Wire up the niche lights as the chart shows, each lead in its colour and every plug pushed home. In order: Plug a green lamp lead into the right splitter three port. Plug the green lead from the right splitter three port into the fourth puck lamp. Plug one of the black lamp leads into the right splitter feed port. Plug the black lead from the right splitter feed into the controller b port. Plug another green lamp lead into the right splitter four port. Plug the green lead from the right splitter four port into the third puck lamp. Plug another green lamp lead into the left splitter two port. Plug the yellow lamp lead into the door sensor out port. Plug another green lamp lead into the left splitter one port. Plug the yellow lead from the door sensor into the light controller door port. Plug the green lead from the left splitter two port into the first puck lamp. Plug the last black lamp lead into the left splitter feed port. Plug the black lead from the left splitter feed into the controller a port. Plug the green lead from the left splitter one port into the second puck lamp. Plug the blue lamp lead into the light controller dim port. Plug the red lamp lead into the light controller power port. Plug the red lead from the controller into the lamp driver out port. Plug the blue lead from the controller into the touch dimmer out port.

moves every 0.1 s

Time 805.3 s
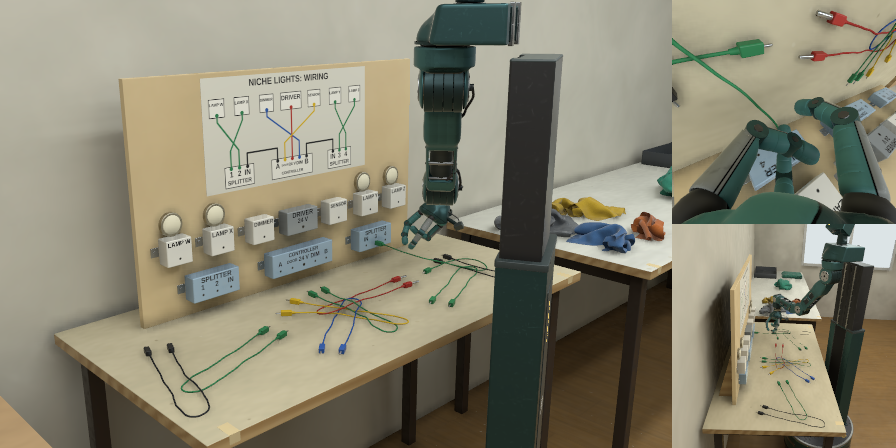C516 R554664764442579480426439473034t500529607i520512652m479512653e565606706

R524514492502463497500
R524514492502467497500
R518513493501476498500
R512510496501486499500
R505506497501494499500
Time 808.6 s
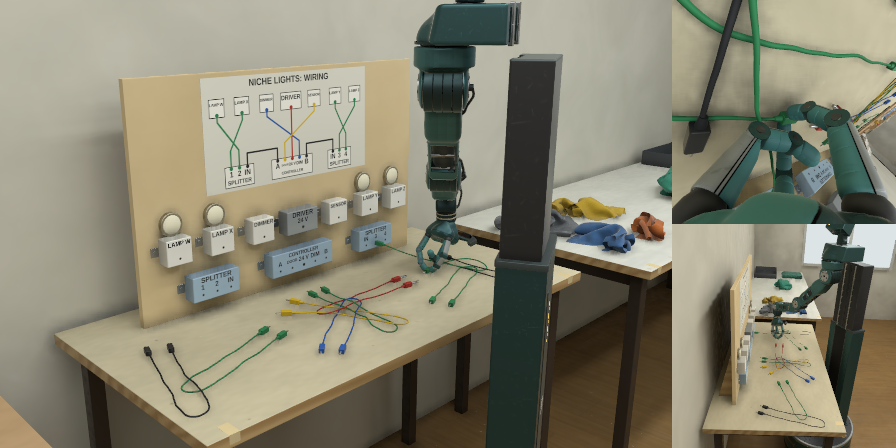C516 R567681759464582455448442437021t500529605i511506649m488507649e568600713

R499485504501504501500
R498476511502513502500
R497469519503522504500
R496468524505530505500
R496471525506535505500
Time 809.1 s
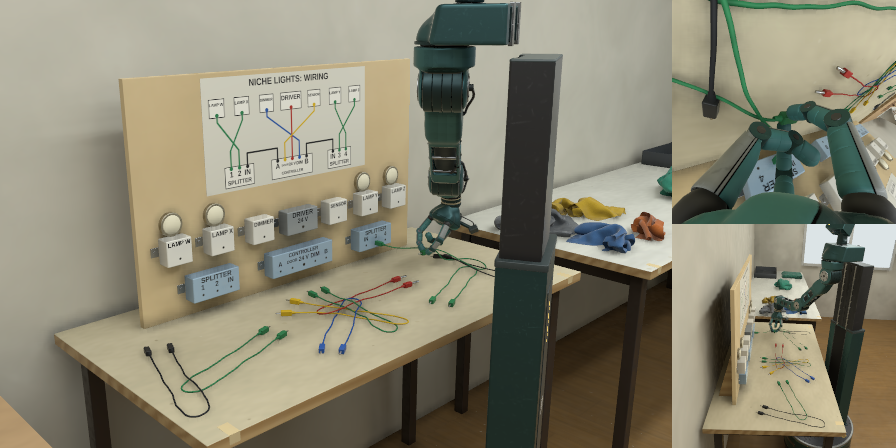C516 R565668767449582473434443452021t500529605i511506649m488507649e569602710

R495474523506537505500
R494475522507537504500
R493475520508538502500
R492475518508539501500
R491474517508539500500
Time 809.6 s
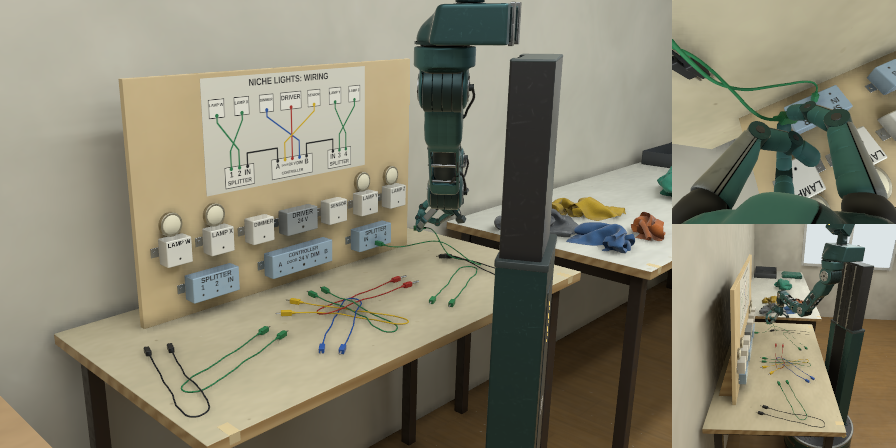C516 R561654780444579525418442498021t500529605i511506649m488507649e567609701

R490473517508539499500
R489473516507538498500
R487475516505534497500
R487483515503524498500
R488491513502513499500
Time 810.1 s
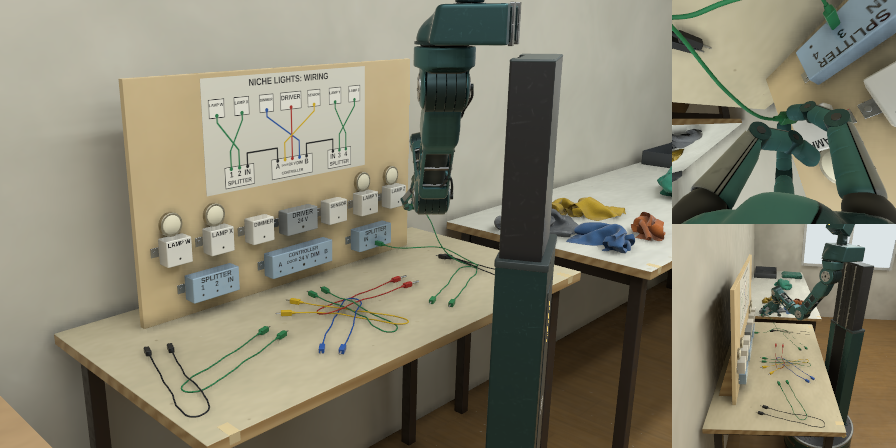C516 R556641789475575561428443541021t500529605i511506649m488507649e558611700

R491497510501505500500
R494499507
R495499506
R495500506
R494500506
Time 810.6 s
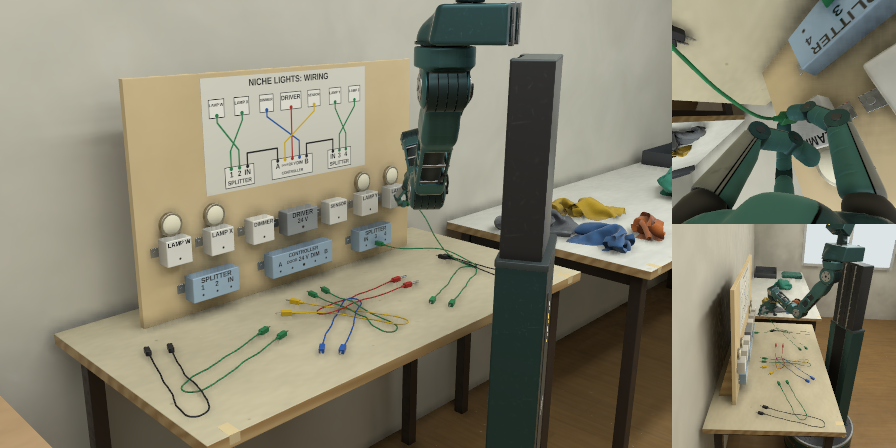C516 R553640793478575563430443543021t500529605i511506649m488507649e555609703

R494500505
R496500503
hold
hold
hold
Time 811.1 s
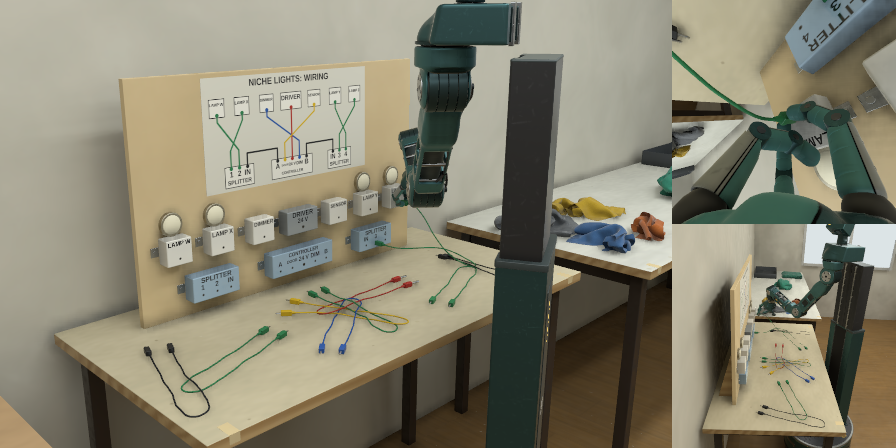C516 R551640795478575563430443543021t500529605i511506649m488507649e555608704

R494500505
R490500510
R488500512
R487500513
R489499511t500500502
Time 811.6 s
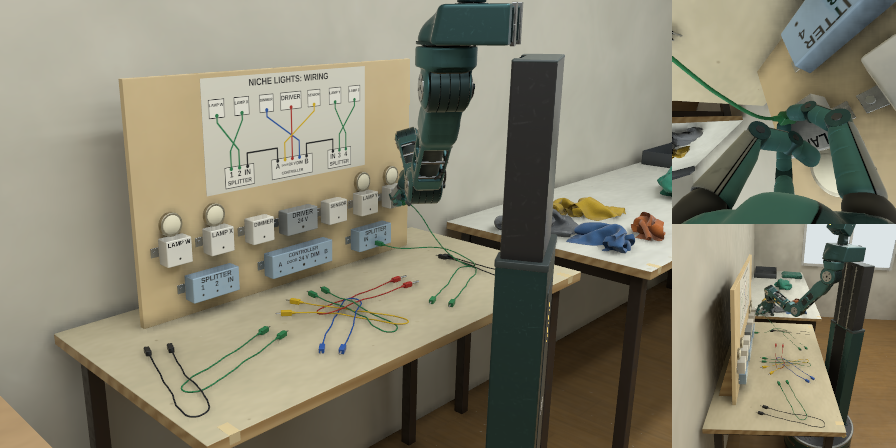C516 R549640797479576562430444545021t500529605i511507648m488507648e554606707

R490499510
R495499505
R499499499
R500499499
R499499499t500500498
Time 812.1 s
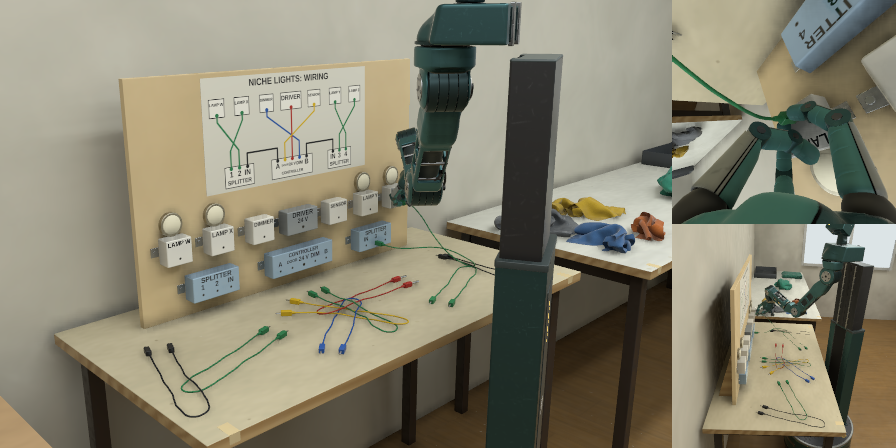C516 R550640797478575563430443544021t500529607i511506648m488507649e554607705

R499499499
hold
Ri499499497m501500497
Rt500500501i509505498m491505498
Rm491505498
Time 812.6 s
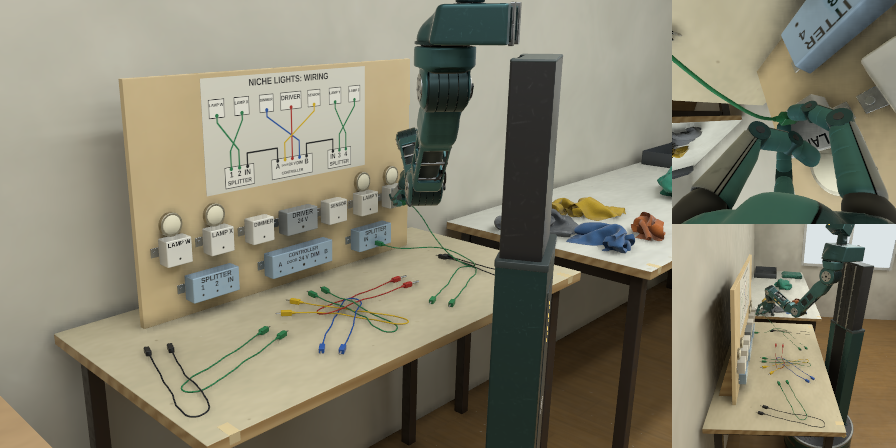C516 R550640796478575563430443543024t500529605i513507647m486508648e554607705

Rt500500502i509505498m491505498
Rt500500501i509505502m492504502
Ri503502504m498501504
Ri498499504m503499504
Ri497498503m504498503
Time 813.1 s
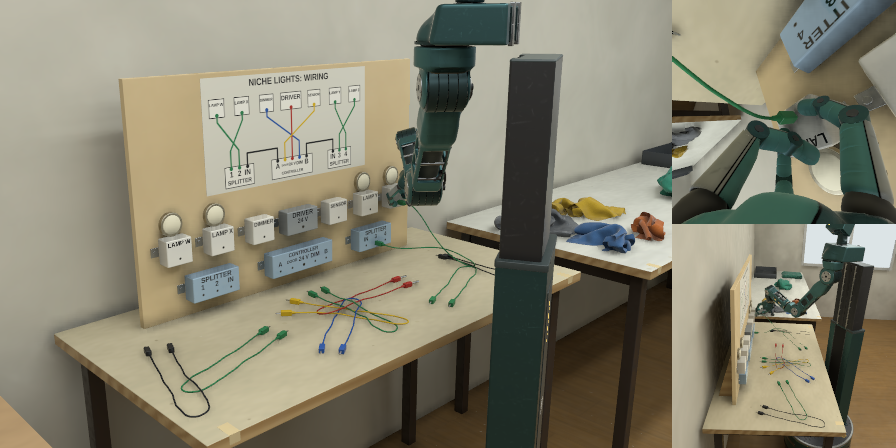C516 R549640796478575563430443543038t500530606i523513649m477513650e554607705

Ri498499503m503499502
hold
hold
Rm500500501
hold
R501499499
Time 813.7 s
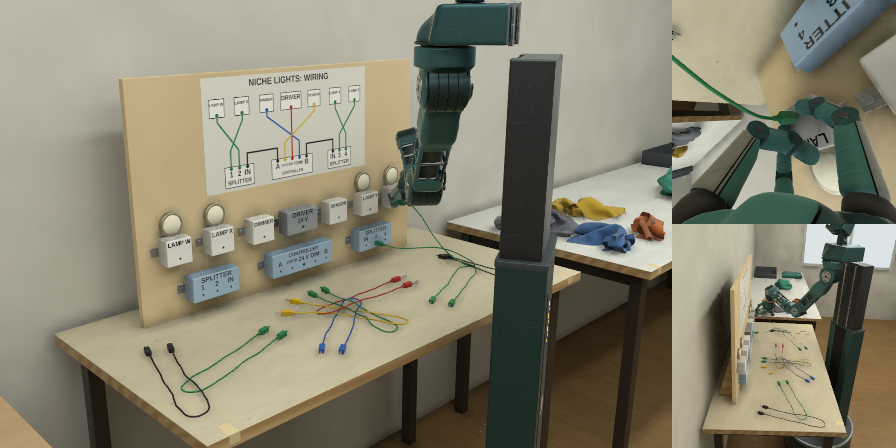C516 R549640796478575563430443543035t500530606i521512652m479512653e554607705

R505494494
R512488489
R529482489498499502500
R546481492495497505500
R556496500493497509500
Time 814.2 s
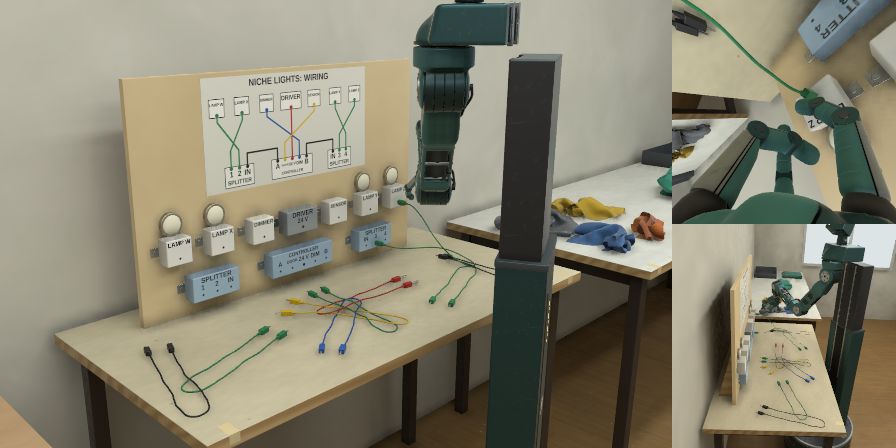C516 R564633792472576559432442544035t500529607i521512652m479512653e561607705

R558516506491499511500
R552535501492502511500
R543546493493504510500
R533550483494506508500
R525547478496507507500
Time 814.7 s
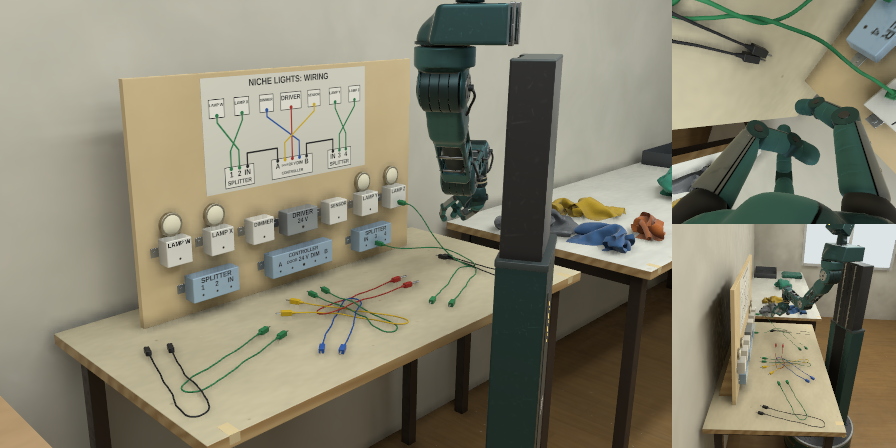C516 R588654789461577550446437556035t500530606i521512652m479512653e577601709

R515538480497506505500
R508524487498504503500
R503511493499502501500
hold
R500500500
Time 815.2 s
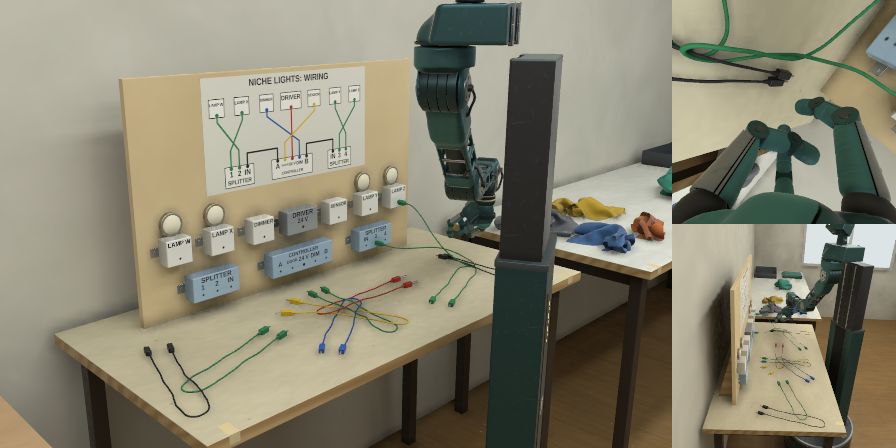C516 R591663784460577550452436560035t500530606i521512652m479512653e580604705

hold
R500500500
R500505500e499506500
R500513500e499514500
R499519500e500520500
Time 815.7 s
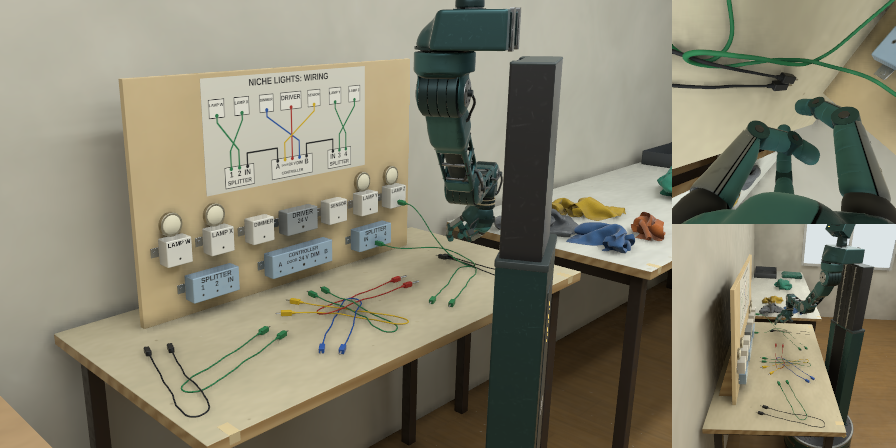C516 R591666784460577550452436560035t500529607i521512652m479512653e580606705

R500518500e500520500
R500514500e500515500
hold
hold
hold
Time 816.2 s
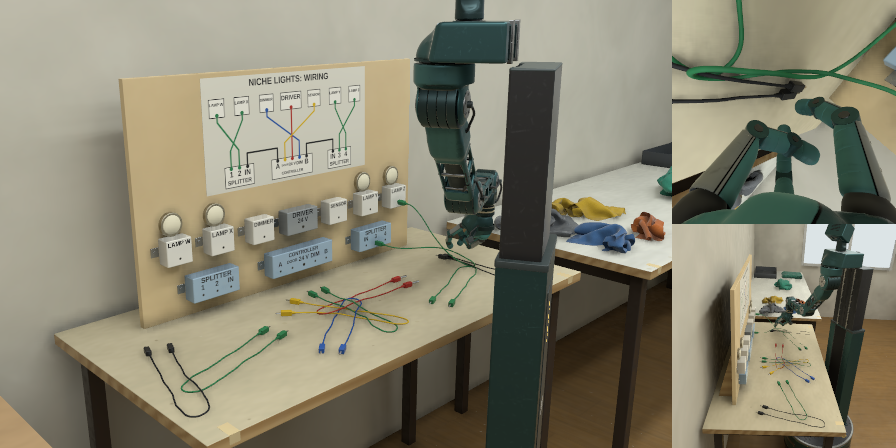C516 R591672784460577550452436560035t500530607i521512652m479512653e580612705

hold
hold
R502503501500496500500
R505507502500492500500
R506513502500491500500
R504519501500493500500
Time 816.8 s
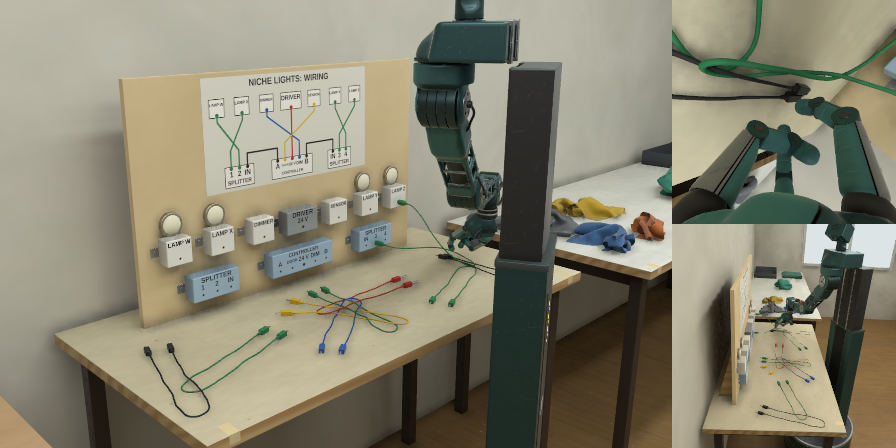C516 R592675784455577546447436555035t500530606i521512652m479512653e582609708

R502518500500496500500
R501514500
R500507500
R499502499
R497500497
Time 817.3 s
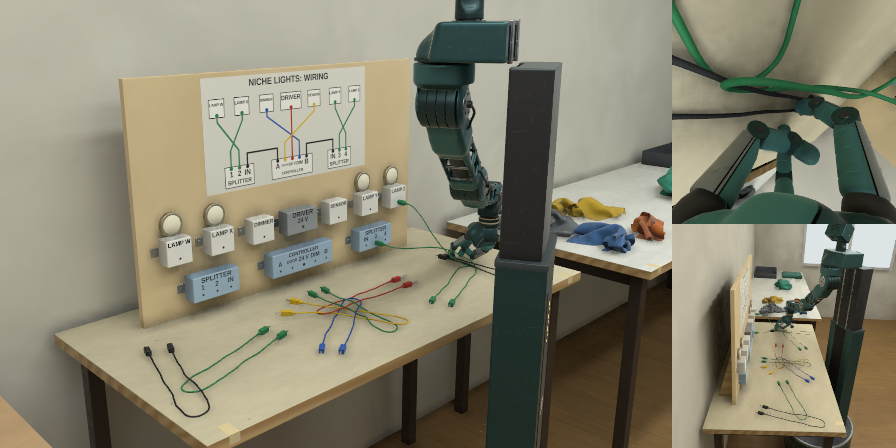C516 R593681784454576545445436553035t500530606i521512652m479512653e584606711

R494500495
R492500495
R492500495
R492500500
R492500505
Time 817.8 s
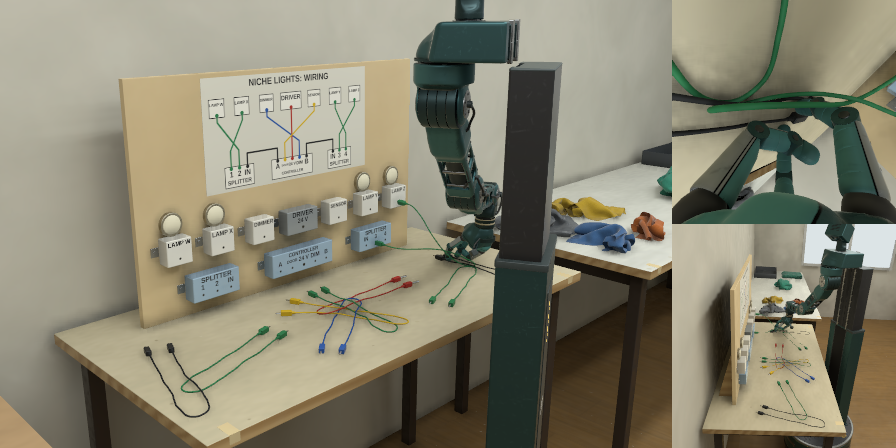C516 R590681782454577545445436553035t500529607i521512652m479512653e581610707

R493499509
R494500508
R496500505
hold
hold
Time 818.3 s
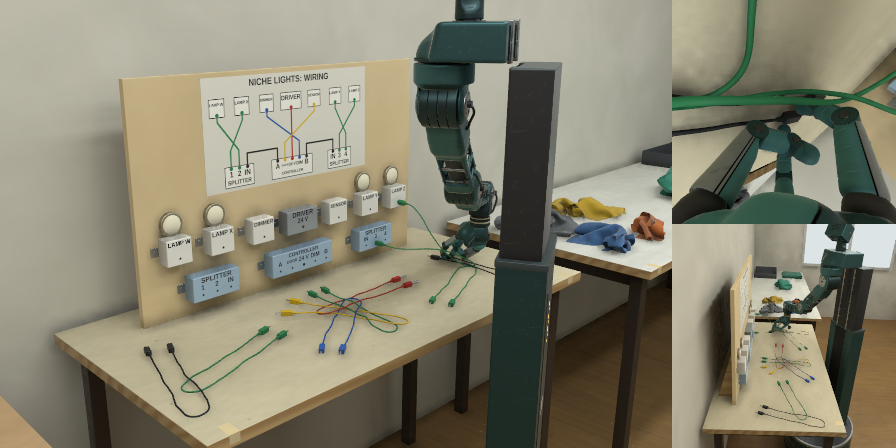C516 R587681786454577545445436553035t500530606i521512652m479512653e580608710

hold
Ri491495500m509495500
Ri482490492m519489491
Ri481489489m519489489
Ri481489488m519489488
